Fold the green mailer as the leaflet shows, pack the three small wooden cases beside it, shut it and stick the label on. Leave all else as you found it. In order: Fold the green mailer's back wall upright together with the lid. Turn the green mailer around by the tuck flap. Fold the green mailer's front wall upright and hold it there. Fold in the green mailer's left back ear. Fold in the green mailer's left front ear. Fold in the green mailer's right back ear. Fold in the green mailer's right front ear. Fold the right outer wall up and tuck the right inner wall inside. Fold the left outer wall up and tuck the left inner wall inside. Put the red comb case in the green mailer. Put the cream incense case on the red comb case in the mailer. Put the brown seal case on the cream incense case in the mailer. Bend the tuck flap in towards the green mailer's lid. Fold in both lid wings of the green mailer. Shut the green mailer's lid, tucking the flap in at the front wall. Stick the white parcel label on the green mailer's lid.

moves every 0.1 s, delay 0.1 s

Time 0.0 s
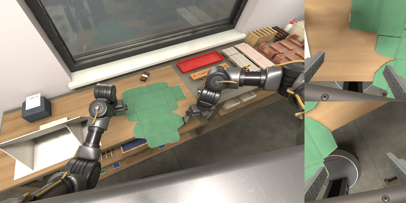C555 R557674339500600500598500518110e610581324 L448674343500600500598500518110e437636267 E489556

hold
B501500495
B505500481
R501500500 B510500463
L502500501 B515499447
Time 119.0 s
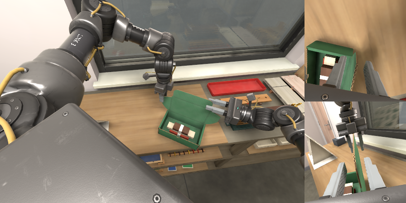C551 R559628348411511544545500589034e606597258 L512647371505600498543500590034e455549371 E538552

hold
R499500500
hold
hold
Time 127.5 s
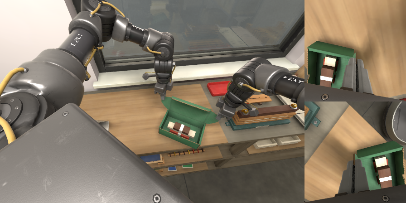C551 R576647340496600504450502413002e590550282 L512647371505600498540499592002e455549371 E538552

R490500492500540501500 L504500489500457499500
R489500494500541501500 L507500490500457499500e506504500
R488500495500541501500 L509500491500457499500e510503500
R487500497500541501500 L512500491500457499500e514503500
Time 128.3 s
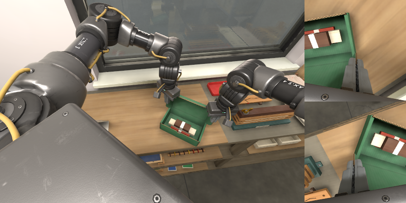C551 R567646337502600507401501510002e591556282 L518647364504600506428499569002e462553370 E538552

R485502504505540499500e488503505 L507510493515476487500
R486505500510533497500 L502515493521488484500
R489510496516523493500 L499520494525497482500
R491514493520513490500 L496524494526502484500
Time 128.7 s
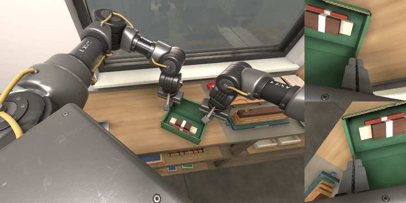C551 R563647339510598514415500553002e588557283 L521648362515596525411502546002e462557371 E538552

R493518492521508488500 L494527493526505485500
R495520491520504487500 L494524493521505490500
R496520490518500485500 L495517495510504496500
R497516492513498487500e478526503
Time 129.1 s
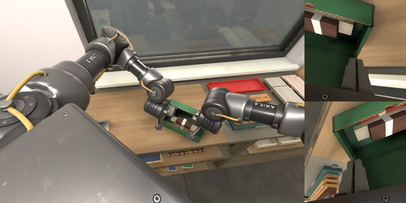C551 R559654335530583547421495561002e586567283 L519656359537574556414504551002e462574368 E538552

R498509497507498492500 L498505500498500502500
hold
hold
hold
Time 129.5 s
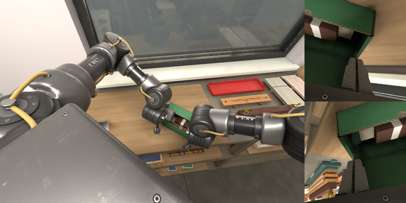C551 R558657333536576554419497559002e583571283 L519658359537574556414503551002e462574367 E538552

R497499493501500499540
R494498486501500499540
R491496481501500500540e490496504
R494495480501502503540e491486505
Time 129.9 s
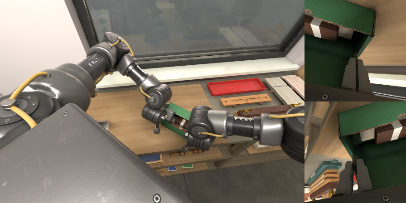C551 R557657330536576554419497558016e582571283 L519658359536575556415503552002e461574368 E538552

R509495478499509516532e529478493
R526494475498518531500
R539492474496524540500
R539491475495526541500
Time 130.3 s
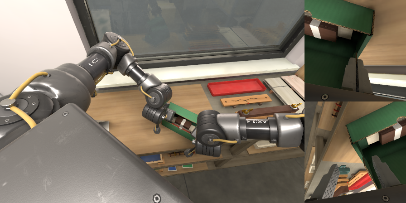C551 R562655320523584549433478571062e604565274 L519658359536575556414503552002e463574367 E538552

R533488481492527541500
R520485492489527540500
R498479513486527538500e524499473
R478475532484527537500e497499504
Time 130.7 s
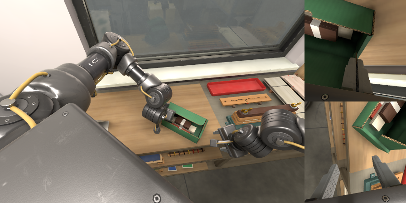C551 R571651314494593537475463589062e623565256 L518658359536575556414503551002e461574368 E538552

R466472544481527535500
R464473547478527534500
R463477543475526532500
R463483538473525531500
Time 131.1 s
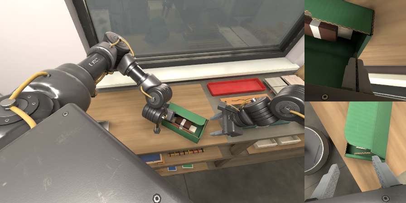C551 R561641329460589522525487596062e618566261 L519658359536575556414503552002e462574368 E538552

R461491533470523529500
R463500528471520526500e441506539
R475511519481513517500e455505526
R491519509492506507500e476508511
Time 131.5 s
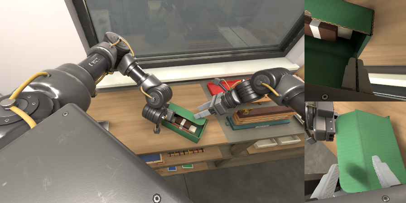C551 R544637343429571506549543576062e594569279 L519658359536575556414503552002e462574368 E538552

R501516501
hold
hold
L500500500
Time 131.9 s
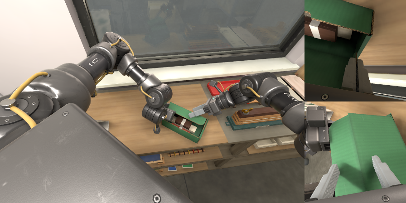C551 R544642344427569506550547573062e592571279 L518658359536575556414503552002e462574368 E538552

hold
hold
hold
hold
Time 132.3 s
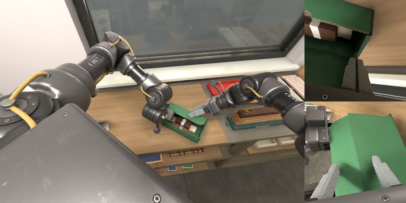C551 R544642344428569506550546573062e592571279 L519657359536575555414503552002e462574368 E538552

R501500500
hold
hold
hold
hold
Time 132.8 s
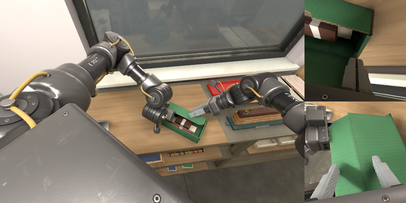C551 R544642344428569506550546573062e592571279 L519657359536575555414503552002e462574368 E538552

R498505497503500498500 L495499494499500500532
R497509495506500496500 L489498487e517497498
R498507495505500496500 L486497482e536492495
L487494485e549482493
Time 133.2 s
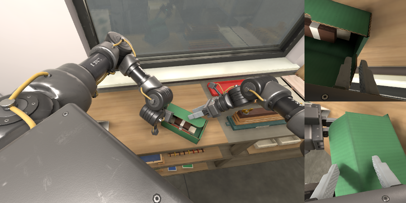C551 R543644343430571510552540576062e597574275 L515657355536576555414503552030e468573367 E538552

R500501499501500500500 L486491498498500502500e509475503
L485487511495500505500
L483486519493500505500
L484485518492501505500
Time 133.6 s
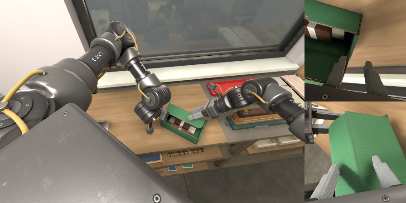C551 R543644343430571510552539576062e597574275 L509653357532580551414502552034e461563370 E538552

R498503499504500497500 L486482523489502508500
R499508496510500493500 L490476529484502512500
R500511494515500490500 L507480531478503515500
R498512494517500489500 L531488526475503517500
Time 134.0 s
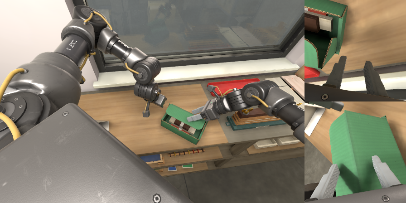C551 R543647342436575519554526580062e603577271 L506645368520592532416500554034e444551371 E538552

R498509497514500491500 L551501518477503515500
L561513510483502511500e574502494
Re501501499 L562524505490501507500e575513488
L560529502
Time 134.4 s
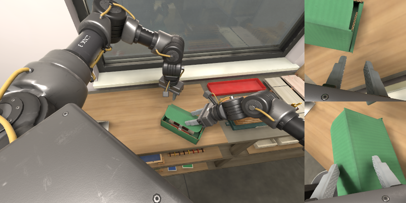C551 R542649341442577528556512582062e607580267 L525648373506599509417500556034e462550370 E538552

L558532500
L559533499
L545526499
L523513499
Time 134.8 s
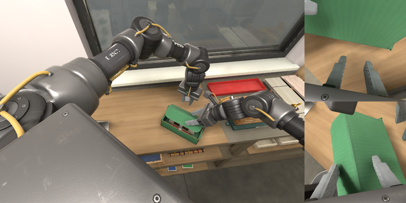C551 R542649341442577528556512582062e607580267 L548660373504600507418500557034e490559361 E538552

hold
hold
hold
hold
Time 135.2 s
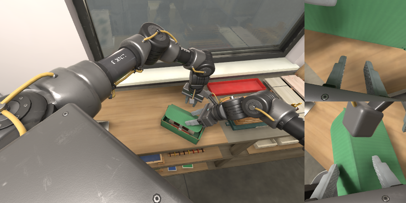C551 R542649341443577528556512582062e607580267 L552661373505600507417500556034e496562358 E538552

hold
L500501500
L500501501
hold
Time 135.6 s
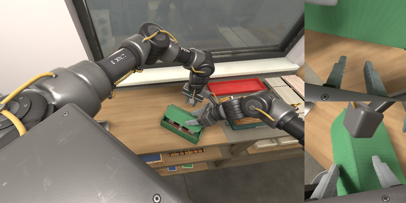C551 R542649341442577528556512582062e607580267 L551662373505600508417500556034e495562358 E538552

hold
L500503498
L499516493500499500500
R501501500501500499500 L498528487
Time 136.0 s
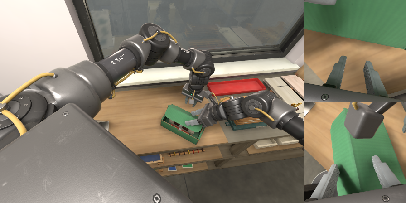C551 R542649341442577528556512582062e607580267 L551664372505600508417500556034e496564358 E538552

R501506501504499497500 L495528483500498500500
R502511502508498494500 L495517484
R502515503509499494500 L496507490
R503515503507500495500 L498502496
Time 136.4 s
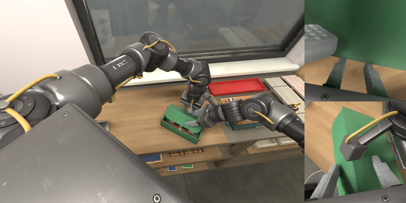C551 R542651342446577532555504584062e607581266 L550671367505600508416500555034e495569357 E538552

R504515504504500497500
R505514506503500498500
R503514504505500496500
R501514501508500494500
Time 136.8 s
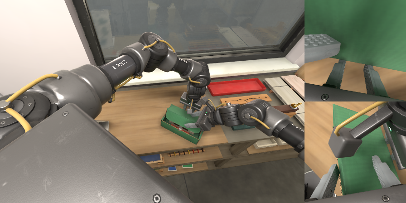C551 R543656343448577536555497584063e607584265 L550672367505600508416500554034e495569357 E538552

R498514497510500493500
R497514495510501493500
R498510496506501496500
R499506498502500498500
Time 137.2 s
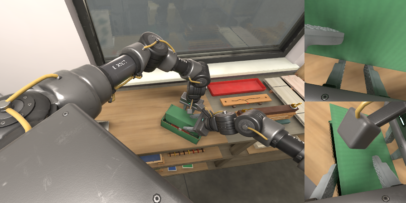C551 R542661342455576548554480582063e609590261 L550672367505600508416500554034e495569357 E538552

hold
hold
hold
R498505496496499502500
R496507493492498505500
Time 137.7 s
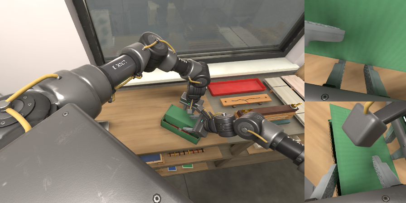C551 R542661342455576547554481582064e609590261 L550672367505600508416500554034e495569357 E538552

R496509492488498507500
R497509494486499508500
R498510497484499509500
R499511498484500509500
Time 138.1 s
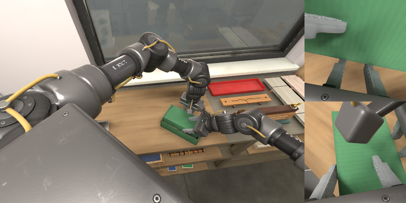C551 R541663340448577537553495585064e607590263 L549672366505600508416500555034e495569358 E538552

R499510500488500507500
hold
hold
hold
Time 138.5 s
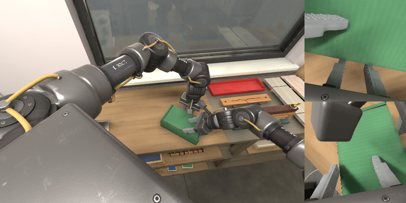C551 R541665340442577528553509584062e603589266 L549672366505600508416500555034e495569357 E538552

hold
R499501499
hold
R501497500501500500464 L500497501500500500488
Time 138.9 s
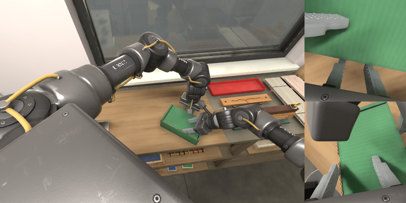C551 R541665340442577527553510584062e602589266 L549672366505600508416500555034e495569357 E538552

R504484496507497500500 L499482504
R508471492514494500500 L497465508500498499500
R509469489524490499500 L492460512500486494500
R507477489532487498500 L486468514500472488500
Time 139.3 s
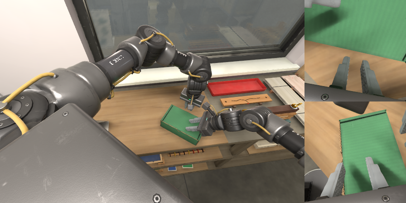C551 R544657337441572536547494588026e611588259 L548661369507599508413502549022e490563361 E538552

R505484490536486497500 L482480517498460483500
R503487492537488496500 L481489519496456480500
R504488492538489494500 L480496518494454479500
R504489490538491493500e513519463 L481495517492455478500e440515508
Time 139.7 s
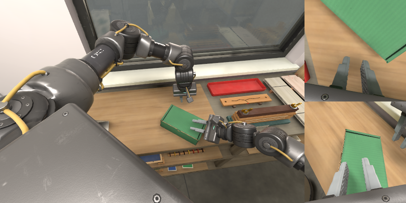C551 R546651333436552557529448580026e621595242 L541655376526596513404527493022e467565368 E538552

R505488490538493492500 L482495515489456477500e442514504
R504488489539494491500 L481494516487456476500
R504488491538496490500 L480495516485458477500
R503489491538498489500 L478495517483458477500
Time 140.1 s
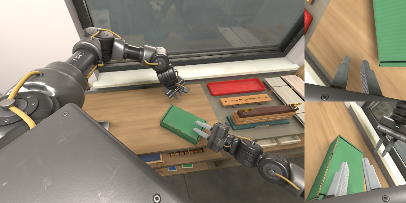C551 R547646330436530571516415550026e623601233 L535653382543588519432545443022e449569370 E538552

R504489491538500489500 L475496517481458477500
R504489491535501489500 L473496517481460477500
R503493493524501493500 L468496517481459478500
R501497497511501497500 L464497517482459480500e456504486
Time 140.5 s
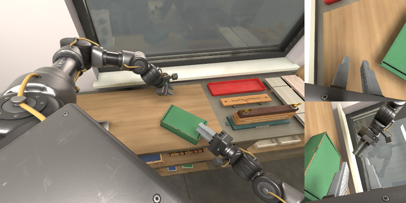C551 R549642327438502579500400502026e620611223 L523651389557577527497535406022e424577364 E538552

L456498517484460484500
L450500516488461490500
L444501514495463498500
L441502511501467505500
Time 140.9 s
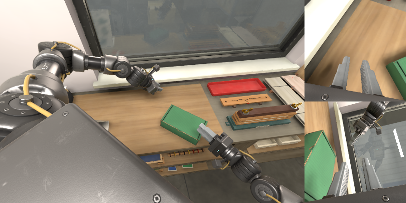C551 R549641326439500579500400500026e620611222 L504651396549575545551517416022e410576359 E538552

L439503509505469510500
L438504508509471513500
L438505508512472514500e505503501
L440505509514473513500e510509503
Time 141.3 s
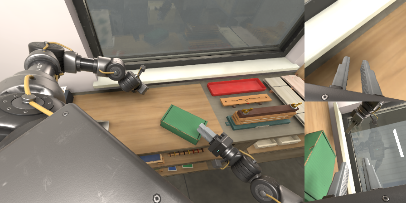C551 R549641326439500579500400500026e620611222 L482652399520575564575531441022e406575358 E538552

L446504508515476510500e513515502
L452503507515480509500
L457503507515483508500
L458503507516484507500
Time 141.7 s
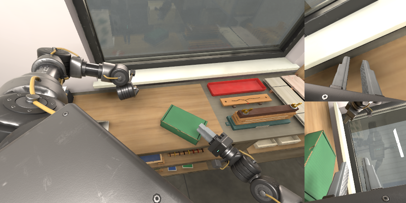C551 R549642326439500579500400500026e620611222 L459653402486559580583550478022e410584357 E538552

L457505506517484506500
L450505506517484507500e486523480
L442504506519483509500e488505490
L434503506518482512500e490502492
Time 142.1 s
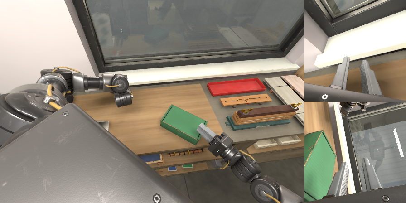C551 R549642326439500579500400500026e620611222 L440655405463537585580559509022e406595349 E538552

L431503504512482516500
L431501502504482518500
L431500500495482521500
L431498498487481523500
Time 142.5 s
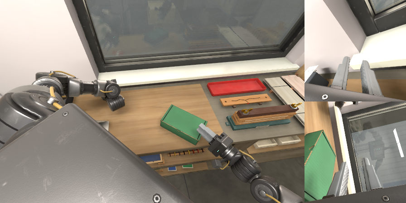C551 R549642326439500579500400500026e619611222 L416656406440518578562572532022e403597346 E538552

L434498497479481523500
L435498496475480523500
L437498495473480523500e505512495
L443501496475481521500
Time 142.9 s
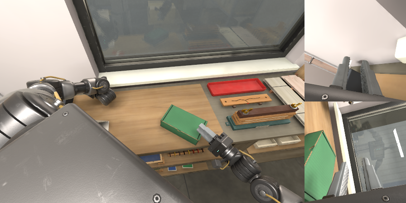C551 R549642326439500579500400500026e620612222 L386654406415512551523596516022e398601340 E538552

L451511501479485517500
L463518507487490511500
L474524511494495505500
L484523512
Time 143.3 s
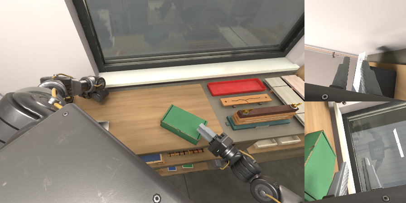C551 R549642326439500579500400500026e620611222 L369661407406505534504600498022e409601347 E538552

L493513509
hold
hold
L501501501500501500500
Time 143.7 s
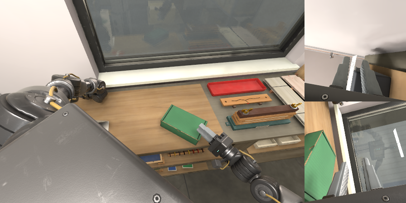C551 R549642326439500579500400500026e620612222 L367664409406505534505600498022e412602348 E538552

hold
hold
L501500500
hold
L500499499
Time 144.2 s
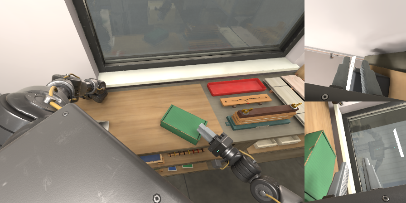C551 R549642326439500579500400500026e620612222 L367664409406505534505600498022e412602348 E538552

R499499500
hold
L500499500
R500500500
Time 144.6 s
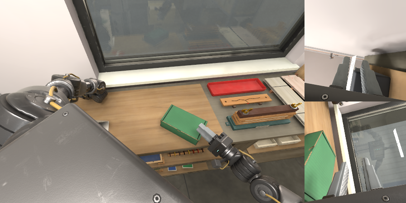C551 R549642327439500579500400500026e620612222 L367664409406505535505600498022e412602348 E538552

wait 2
L494500502
L487501505
L482501506
L482501507
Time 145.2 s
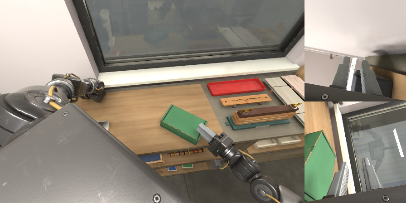C551 R549642327439500579500400500026e620612222 L363664411406505534504600498022e412602348 E538552

L481502507
L482502506
L488501504
L495500502
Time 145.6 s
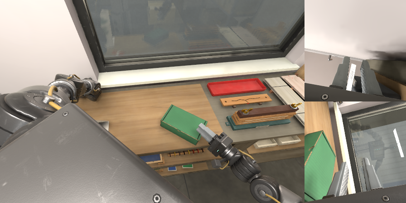C551 R549642326439500579500400500026e620612222 L357665413406505534504600498022e414603348 E538552

hold
hold
L500500499500500500478
hold
hold
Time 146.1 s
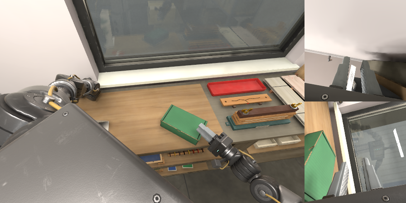C551 R549642327439500579500400500026e620612222 L356665413406505535505600498018e414603348 E538552

hold
L500499500
hold
hold
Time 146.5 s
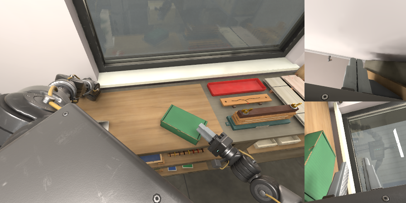C551 R549642327439500579500400500026e620612222 L356665413406505535505600498000e414603348 E538552

L500500500
hold
L500495499504500500500
L501488497509500501500
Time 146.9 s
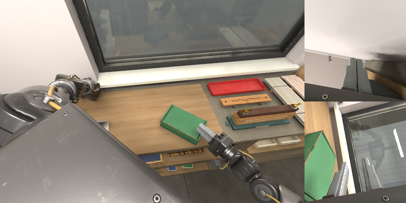C551 R549642326439500579500400500026e620612222 L356664413406504535505600500000e413603348 E538552

L501483496513500502500
L501482495513500502500
L500480494510500502500
L500479493506500501500
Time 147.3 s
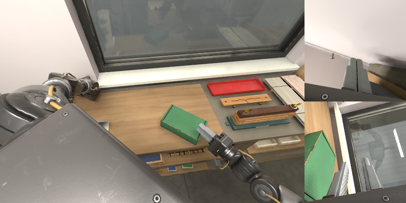C551 R549642327439500579500400500026e620612223 L356658412406498535503599515000e409601348 E538552

L501478492
L501477491502500500500
L501482494
L500491497
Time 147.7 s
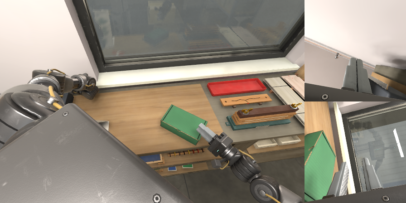C551 R549642327439500579500400500026e620612223 L357649409406496535503598519000e399594345 E538552

hold
hold
hold
hold
